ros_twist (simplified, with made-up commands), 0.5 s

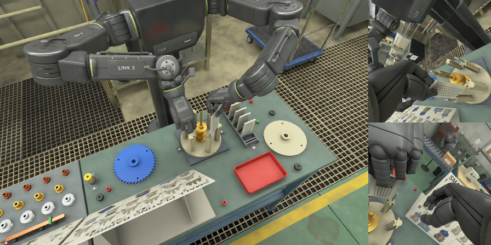R 481 -127 243, 0 0 -100, 100 -1 0, 17, tips 12 25 105, 20 54 105, 5 54 106, -8 33 56, -18 33 50. L 482 -24 246, 14 -27 -95, 89 46 0, 1, tips 13 -31 105, 20 -45 106, 5 -46 105, -8 -35 51, -18 -33 46. Base. Camera 837 -281 824, -53 21 -82, 44 90 -6

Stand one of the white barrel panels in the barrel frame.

right_twist: {linear: {x: 0.000, y: 0.000, z: 0.000}, angular: {x: 0.00, y: 0.00, z: 0.00}}
right_gripper: {position: 0.016}
right_thumb: {thumb_x: 0.000, thumb_y: 0.000, thumb_z: 0.000}
right_index: {index_x: 0.000, index_y: 0.000, index_z: 0.000}
right_middle: {middle_x: 0.000, middle_y: 0.000, middle_z: 0.000}
right_ring: {ring_x: 0.000, ring_y: 0.000, ring_z: 0.000}
right_little: {little_x: 0.000, little_y: 0.000, little_z: 0.000}
left_twist: {linear: {x: 0.001, y: -0.001, z: -0.022}, angular: {x: 0.01, y: 0.06, z: 0.03}}
left_gripper: {position: 0.000}
left_thumb: {thumb_x: 0.000, thumb_y: 0.000, thumb_z: 0.000}
left_index: {index_x: 0.000, index_y: 0.000, index_z: 0.000}
left_middle: {middle_x: 0.000, middle_y: 0.000, middle_z: 0.000}
left_ring: {ring_x: 0.000, ring_y: 0.000, ring_z: 0.000}
left_little: {little_x: 0.000, little_y: 0.000, little_z: 0.000}
cmd_vel: {linear: {x: 0.000, y: 0.000}, angular: {z: 0.000}}
